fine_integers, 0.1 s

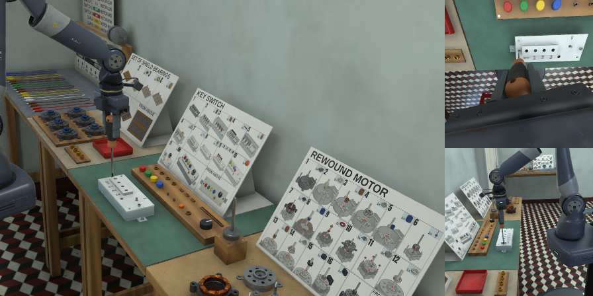R 405 -108 190, 0 0 -100, -1 -100 0, 33. Base. Camera -453 -1259 747, 71 59 -38, 66 -75 8
40491,-10807,18971,-31411,83,4,3293,0,0,0

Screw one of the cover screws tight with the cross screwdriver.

40441,-10773,18852,-31409,176,-26,0,-16,-18,0
